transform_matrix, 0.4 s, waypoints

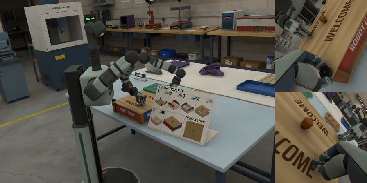R 318 75 905, 1 0 -100, 82 57 1, 0, tips 9 35 101, 19 39 104, 4 43 105, -9 35 51. L 527 158 908, 0 0 -100, 89 45 0, 20, tips 13 -21 104, 21 -55 105, 6 -53 105, -9 -36 47. Base. Camera 480 -1580 1613, -10 93 -34, 99 7 -10
right matrix: -0.572 0.820 0.006 0.318 0.820 0.572 0.004 0.075 0.000 0.007 -1.000 0.905; gripper: 0.000; thumb: 0.009 0.035 0.101; index: 0.019 0.039 0.104; middle: 0.004 0.043 0.105; ring: -0.009 0.035 0.051
left matrix: -0.450 0.893 0.002 0.527 0.893 0.450 0.000 0.158 -0.001 0.002 -1.000 0.908; gripper: 0.020; thumb: 0.013 -0.021 0.104; index: 0.021 -0.055 0.105; middle: 0.006 -0.053 0.105; ring: -0.009 -0.036 0.047
base: 0.000 0.000 0.000

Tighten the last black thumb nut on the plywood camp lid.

right matrix: -0.573 0.819 0.002 0.317 0.819 0.573 0.002 0.074 0.000 0.002 -1.000 0.903; thumb: 0.008 0.037 0.101; index: 0.021 0.039 0.105; middle: 0.004 0.044 0.105; ring: -0.009 0.035 0.050
left matrix: 0.131 0.991 0.000 0.526 0.991 -0.131 0.004 0.158 0.004 0.000 -1.000 0.908; gripper: 0.005; thumb: 0.015 -0.046 0.095; index: 0.018 -0.041 0.101; middle: 0.004 -0.043 0.100; ring: -0.009 -0.035 0.048
